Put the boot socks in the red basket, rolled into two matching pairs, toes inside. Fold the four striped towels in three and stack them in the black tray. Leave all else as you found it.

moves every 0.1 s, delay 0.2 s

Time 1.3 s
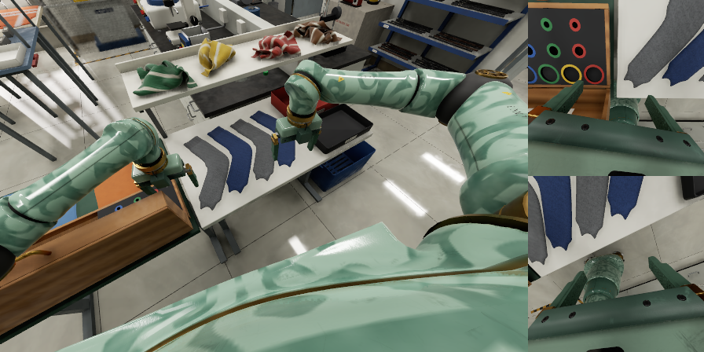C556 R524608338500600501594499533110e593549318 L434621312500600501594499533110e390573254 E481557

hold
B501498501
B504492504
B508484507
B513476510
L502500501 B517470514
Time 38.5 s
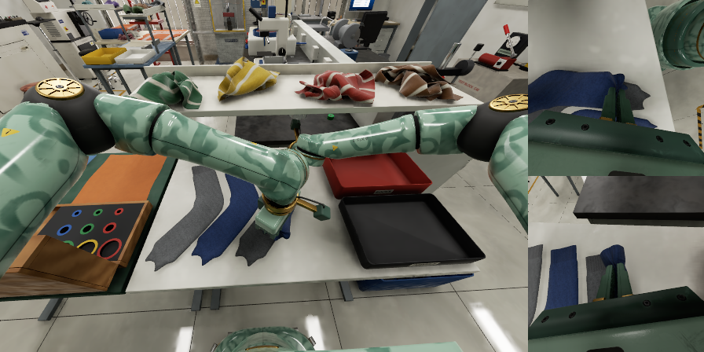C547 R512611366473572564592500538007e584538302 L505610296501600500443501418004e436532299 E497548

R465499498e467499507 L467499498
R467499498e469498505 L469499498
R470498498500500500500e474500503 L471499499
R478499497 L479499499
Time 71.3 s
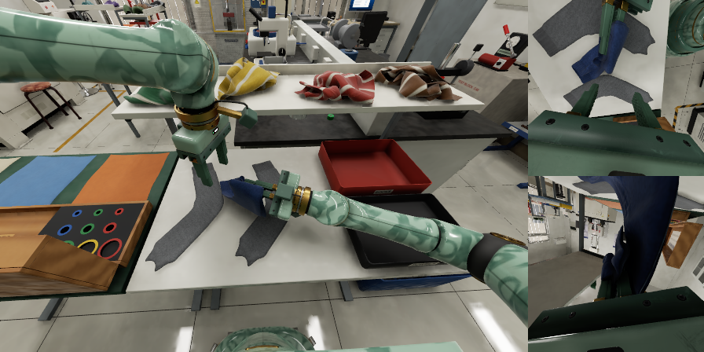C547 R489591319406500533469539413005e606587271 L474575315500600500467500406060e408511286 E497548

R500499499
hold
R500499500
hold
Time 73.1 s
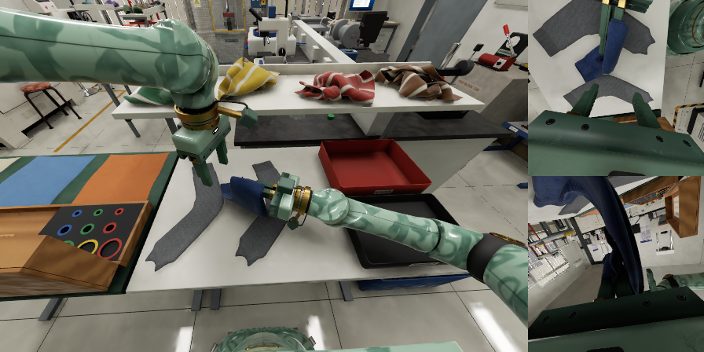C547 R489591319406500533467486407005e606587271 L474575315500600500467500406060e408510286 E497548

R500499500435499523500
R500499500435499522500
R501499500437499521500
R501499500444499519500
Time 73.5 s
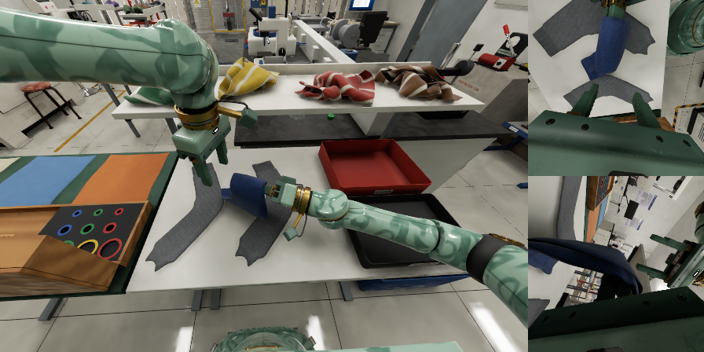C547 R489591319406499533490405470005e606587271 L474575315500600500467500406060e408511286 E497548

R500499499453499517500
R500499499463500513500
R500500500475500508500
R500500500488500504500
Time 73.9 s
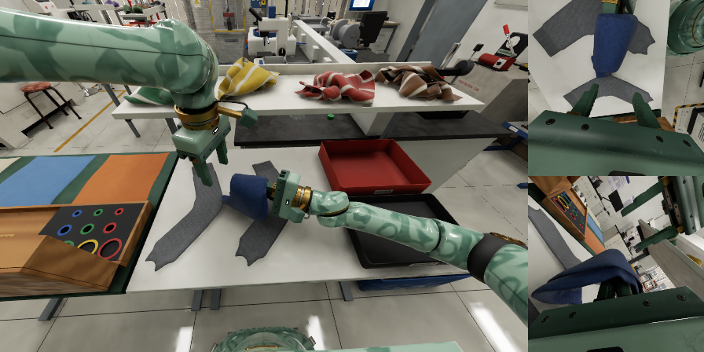C547 R489590319406499534515409539005e606587271 L474575315500600500467500406060e408511286 E497548

hold
hold
hold
hold
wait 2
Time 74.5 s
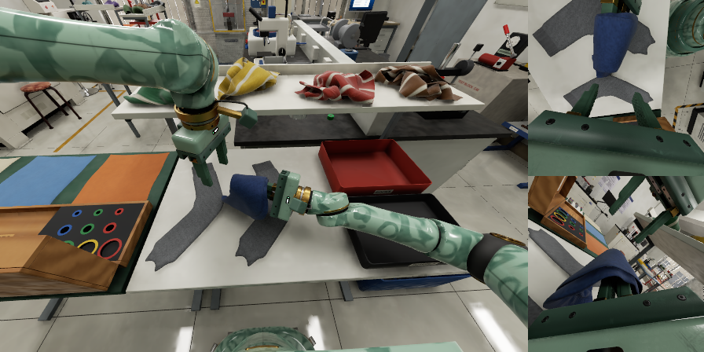C547 R489591319406499534518414548005e606587271 L474575315500600500467500406060e408511286 E497548

hold
L499498499500499498500
L497496499499499495508
L494493497498499492500
L491491496496498489507
L490489496496497487500
L490488496496497486507
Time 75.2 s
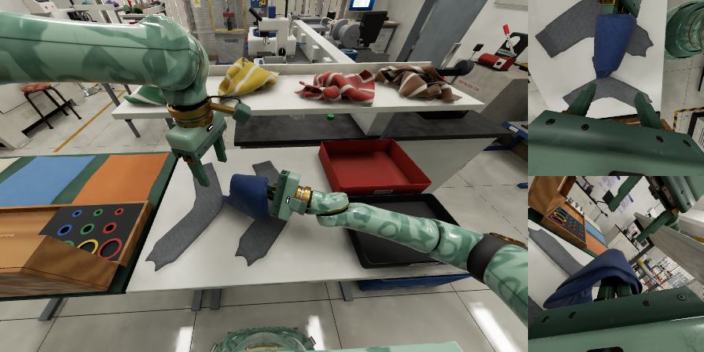C547 R489591319406499534518414548005e606587271 L472573314508600498468501405076e401513283 E497548

L490488495495497486500
L491489496495498487500
L493491497497498490500
L496494498498499494500
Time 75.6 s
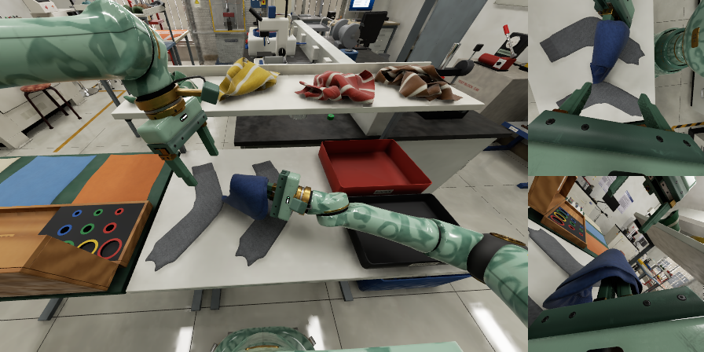C547 R489591319406499534518414548005e606587271 L468569313526596493472501404083e393517278 E497548

hold
L500499500500500499503
hold
L499500499
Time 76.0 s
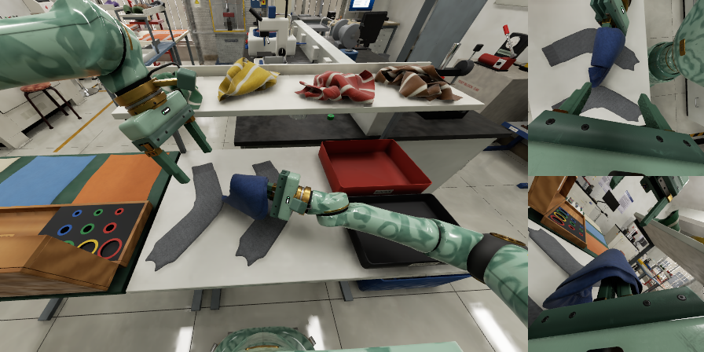C547 R489591319406499534518414548005e606587271 L466567312536593490473500404083e388520275 E497548

hold
hold
hold
hold
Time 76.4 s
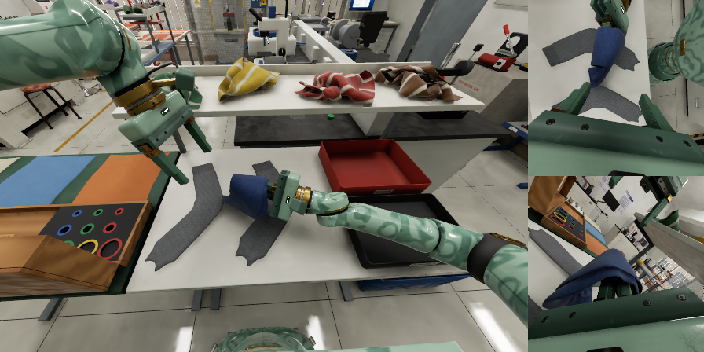C547 R489591319406499534518414548005e606587271 L466567312536593491473501404086e387520275 E497548

hold
R500499499499500500500
R498501499
R496504498498500498500
R493507498496500496500
R491508498495501494500e496490513
R490509498495503493500e495487516
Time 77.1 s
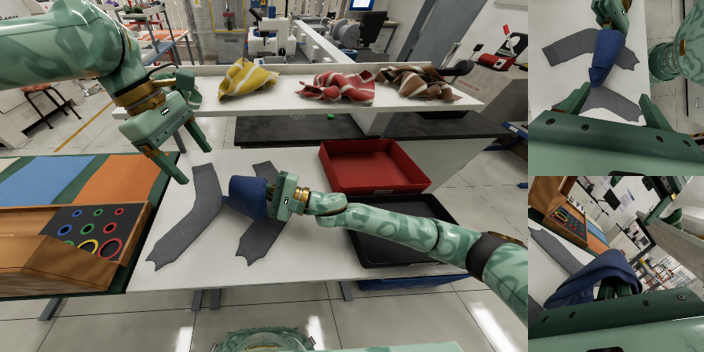C547 R488592319406502534516415549005e606587272 L466567312536593491473501404086e387520275 E497548

R491509499495505494500e494485518
R493507502496506495500e494482520
R495504504497507497500e493479521
R497498505498508499500e493476521
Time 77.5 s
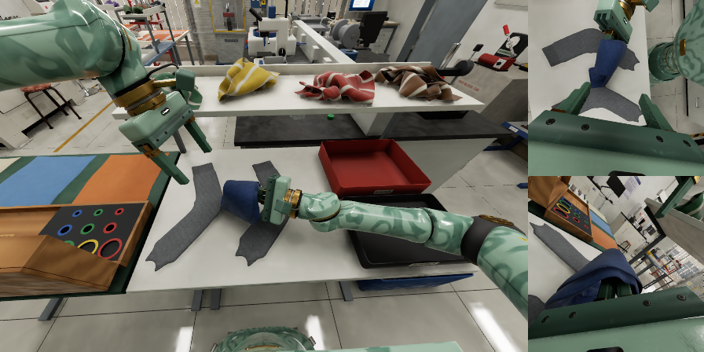C547 R484596319409513539512417555005e603581280 L466567312536593491473501404086e388520275 E497548

R499492505499509503500e492473521
R501486505500508506500e492471520
R502480503502506510500e492471519
R503475499502504513500e493471517
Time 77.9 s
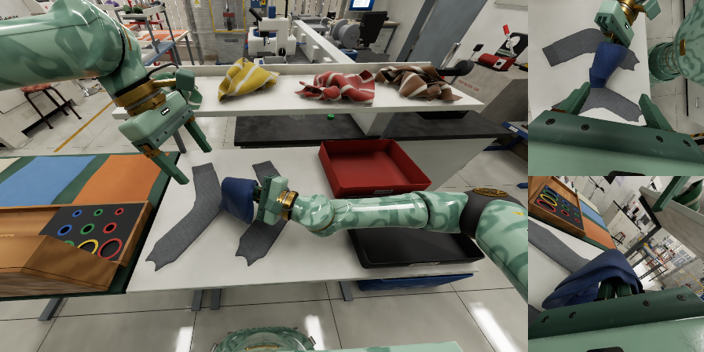C547 R483594321414511549520418553005e601573286 L466567312536593491473501404086e388520275 E497548

R504472495502501515500e493471514
R505471492503498515500e494471511
R506473488503495515500e495474509
R506476487502493514500e496477507
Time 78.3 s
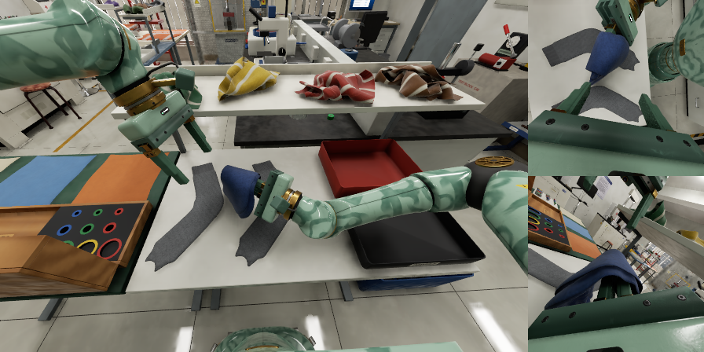C547 R484583320415493552537421549005e598560293 L466567312536593491473501404086e388520275 E497548

R506479487501493512500e496481505
R505482488500493510500e497485503
R504487490500494507500e498489502
R503492494500496504500e498493501
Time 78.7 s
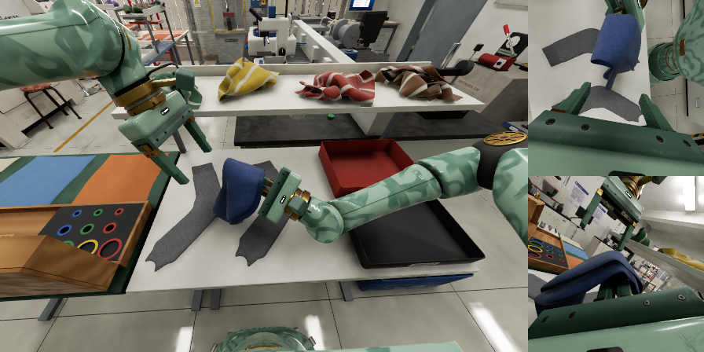C547 R487574315413476544546427551005e596550296 L466567312536593490473501404086e388520275 E497548

R501497497500499502500e498497501
R500499499500500501500
hold
hold
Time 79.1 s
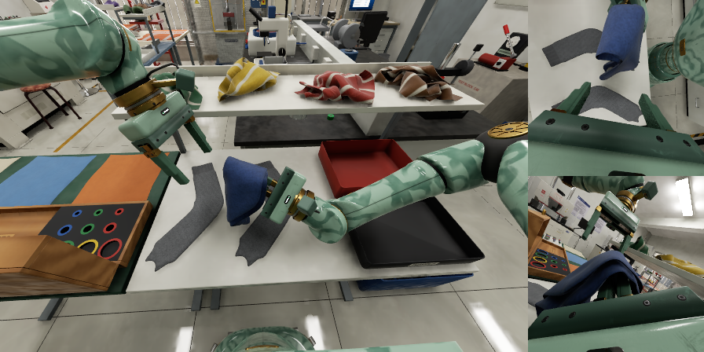C547 R488571313413471539547429553005e595547297 L466567312536593491473501404086e388520275 E497548

hold
hold
hold
hold
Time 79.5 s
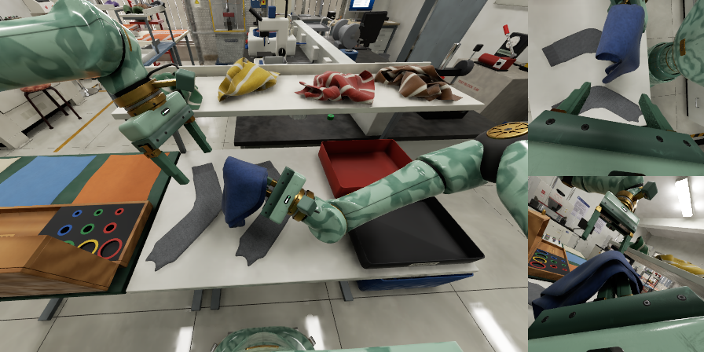C547 R488571313413471539547429553005e595547297 L466567312536593491473501404086e388520275 E497548

hold
hold
hold
hold
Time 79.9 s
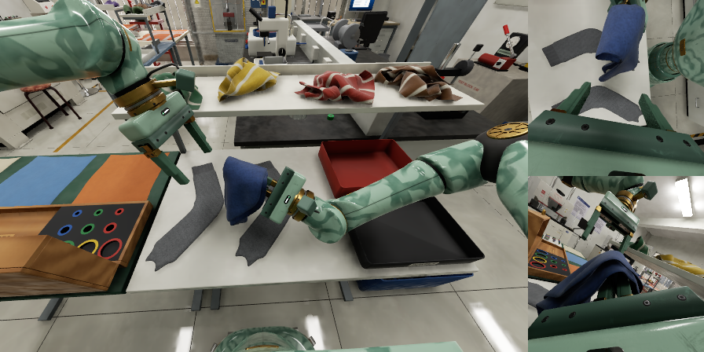C547 R488571313413471539547429553005e595547297 L466567312536593491473501404086e388520275 E497548

hold
hold
hold
hold
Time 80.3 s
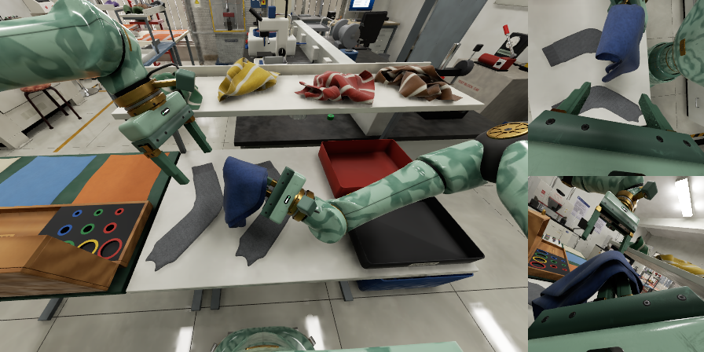C547 R488571313413471539547429553005e595547297 L466567312536593491473501404086e388520275 E497548

hold
hold
hold
hold
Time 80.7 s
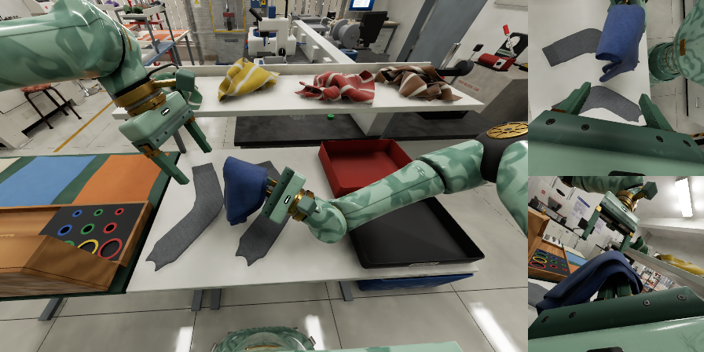C547 R488571313413471539547429553005e595547297 L466567312536593491473501404086e388520275 E497548

hold
hold
hold
hold
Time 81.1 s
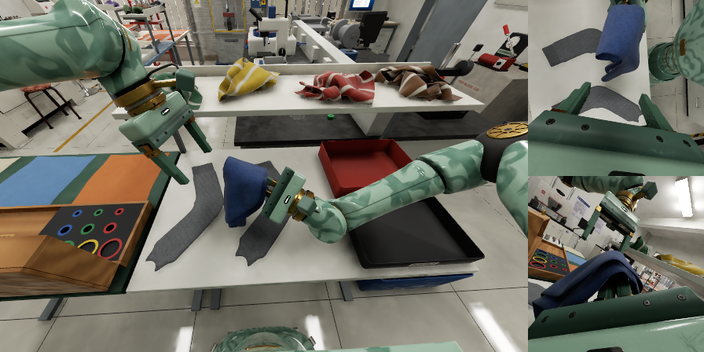C547 R488571313413471539547429553005e595547297 L466567312536593491473501404086e388520275 E497548

hold
hold
hold
hold
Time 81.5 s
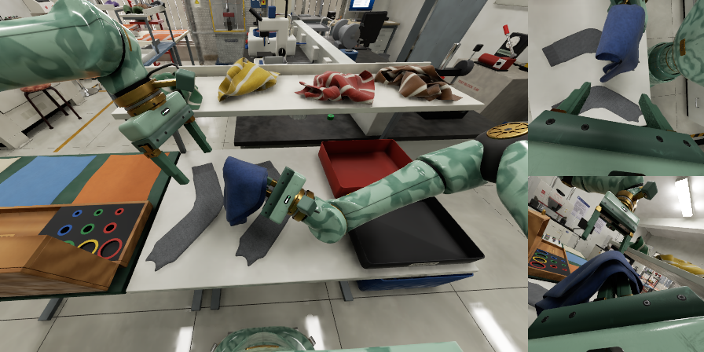C547 R488571313413471539547429553005e595547297 L466567312536593491473501404086e388520275 E497548

hold
hold
hold
hold
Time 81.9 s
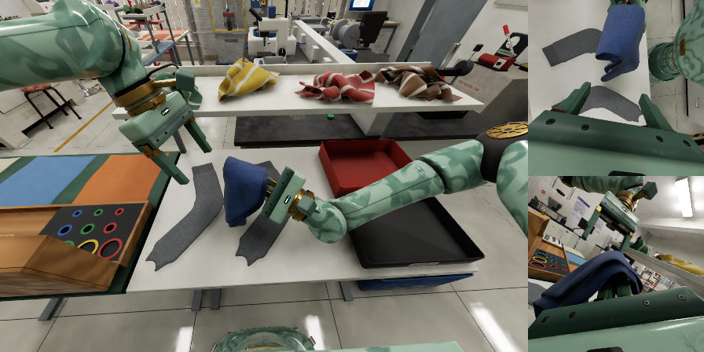C547 R488571313413471539547429553005e595547297 L466567312536593491473501404086e388520275 E497548

hold
hold
hold
hold
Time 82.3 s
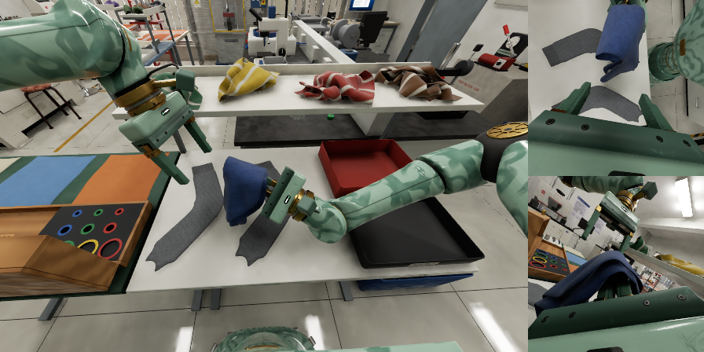C547 R488571313413471539547429553005e595547297 L466567312536593491473501404086e388520275 E497548

hold
hold
hold
hold
hold
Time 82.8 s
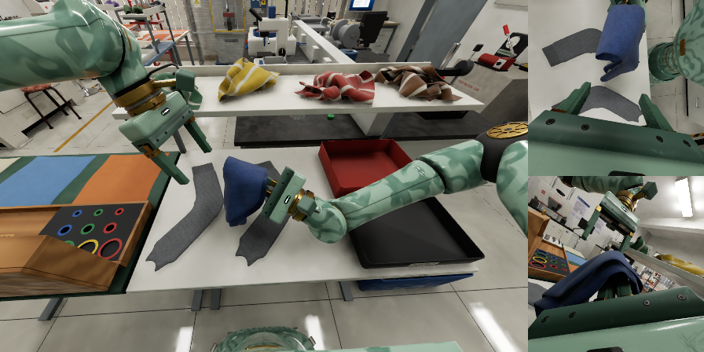C547 R488571313413471539547429553005e595547297 L466567312536593491473501404086e388520275 E497548

Re508513495
R500499499e517528488
Re519535483
Re517536480
Re514537479
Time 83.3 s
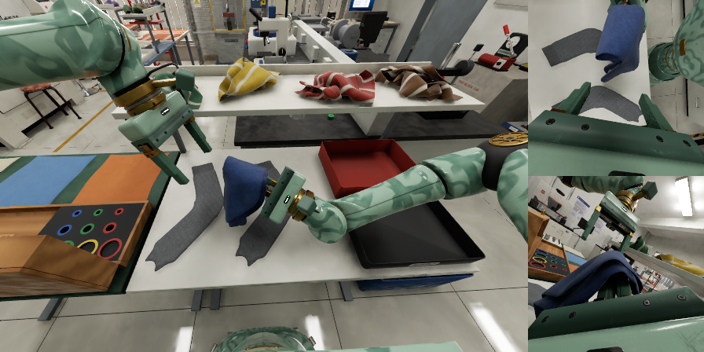C547 R488571313413471540547430553005e601555293 L466566312536593490473501404086e387520275 E497548

R500499500500500501500e511537479
Re508536478
R501499499e505535477
R501499499e503534476
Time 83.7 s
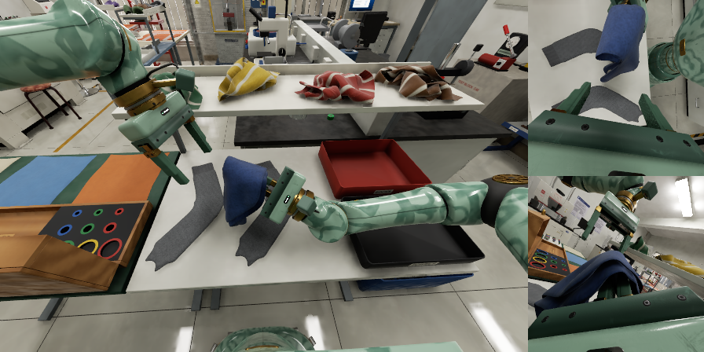C547 R488571313413471540547430553005e605567286 L466567312536593490473501404086e387520275 E497548

Re500534475
Re497534474
R501499499e494534473
Re491534472
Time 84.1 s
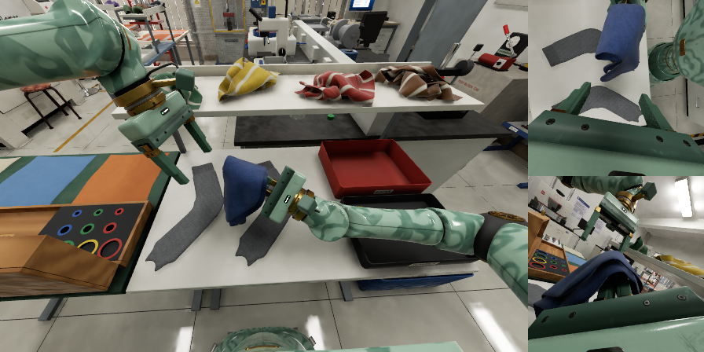C547 R488571313413471539547429553005e606581277 L466567312536593491473501404086e387520275 E497548

R500498500e487533471
Re484530472
R501499500
hold
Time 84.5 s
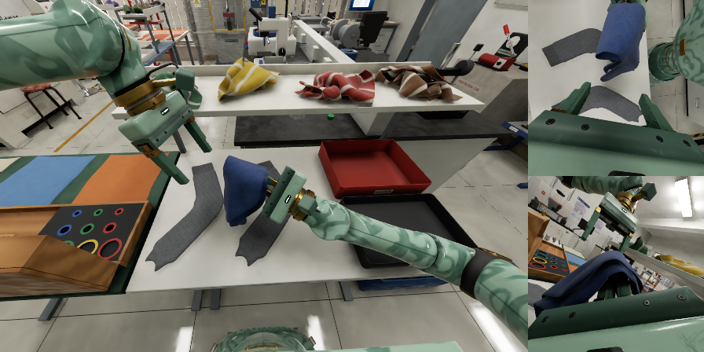C547 R488571313413471539547429553005e602595265 L466567312536593490473501404086e387520275 E497548

hold
hold
hold
hold
hold
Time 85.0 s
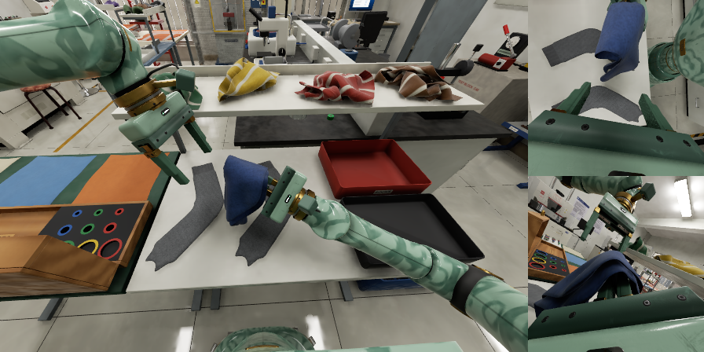C547 R488571313413471539547430553005e600600261 L466567312536593491473501404086e388520275 E497548

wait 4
R500499500487496507500
R500499500473491513500e493511490
R500500499467489515500
R500500499467489515500
R500499500467489515500
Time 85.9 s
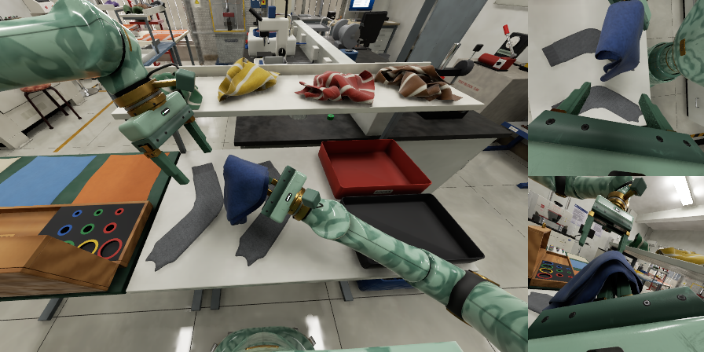C547 R488571313413471540549445568005e598602259 L466567312536593490473501404086e388520275 E497548

R500499499467488515500
R500500499467488515500
R500500500467489515500
R500499500467489515500
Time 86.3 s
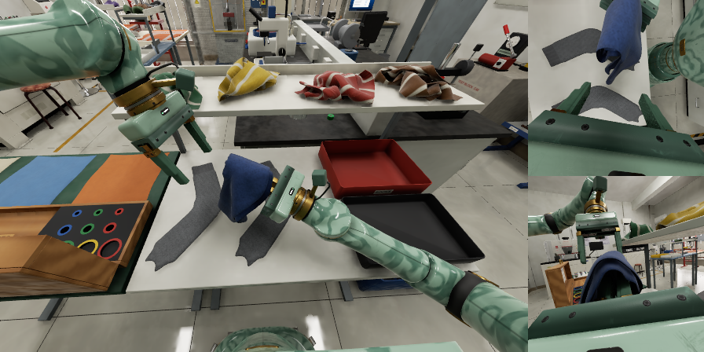C547 R488571313413471540543495590005e598602258 L466567312536593491473501404086e388520275 E497548

R500499499467489515500
R500499499467489515500
R500500500467489514500
R500500500468489514500
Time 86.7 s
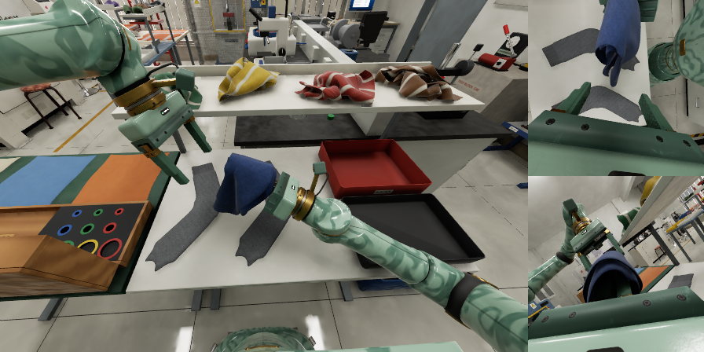C547 R488571313413471540520553582005e598603258 L466567312536593491473501404086e387520275 E497548

R500499499468489515500
R500499499467489515500
R500499500467488515500
R501500500467488515500
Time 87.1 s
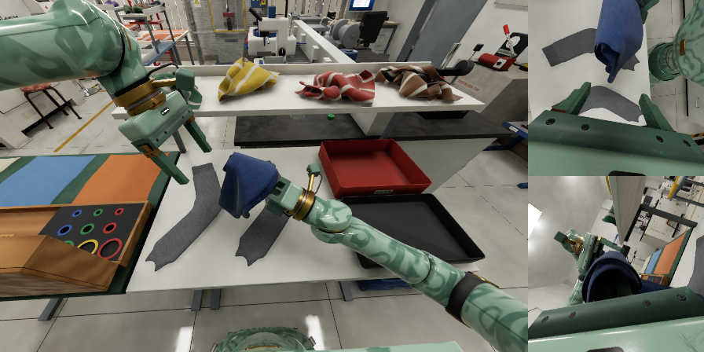C547 R488571313413471540494587549005e598602258 L466567312536593491473501404086e388520275 E497548

R501500500467489515500
R500499499467489515500
R499499499470490514500
R500499499481494509500
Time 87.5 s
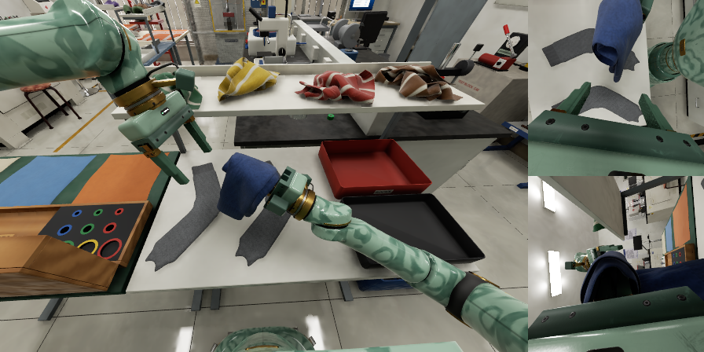C547 R488571313413472540472596506005e598602258 L466567312536593491473501404086e387520275 E497548

R500500500493498503500
hold
hold
hold
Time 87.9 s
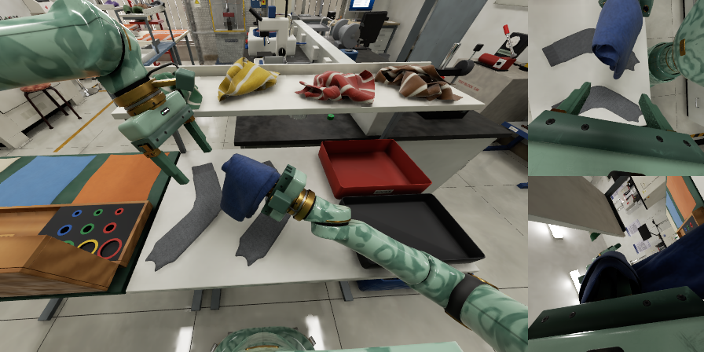C547 R488571313413472540460588476005e598603258 L466567312536593491473501404086e387520275 E497548

hold
hold
hold
hold
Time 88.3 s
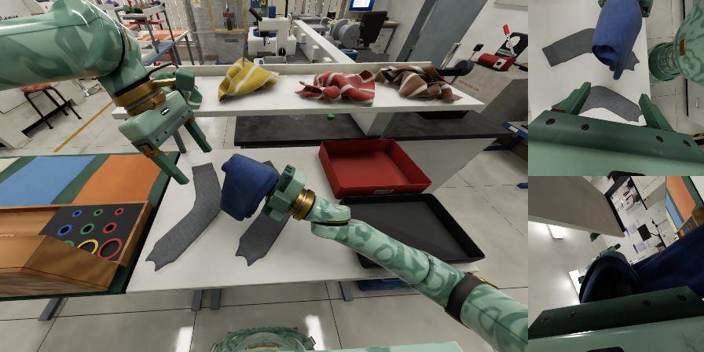C547 R488571313413472540460589476005e598603258 L466567312536593491473501404086e388520275 E497548

hold
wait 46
R501499499487495506500
R501499499474491512500
R500499499468489514500
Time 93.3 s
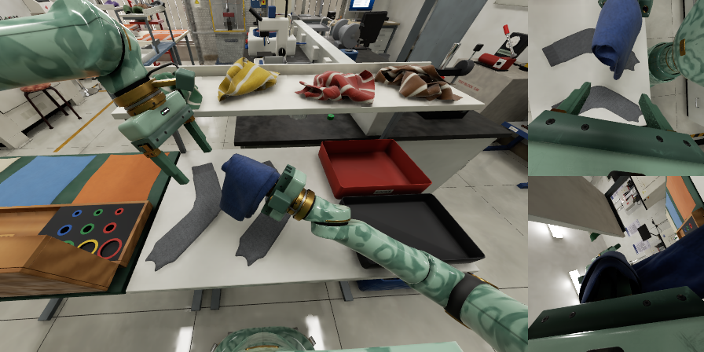C547 R488571313413472540460588474005e598602258 L466567312536593491473501404086e388520275 E497548

R499500500467489515500
R500500500468489515500
R500499500468489514500
R500499499468489514500
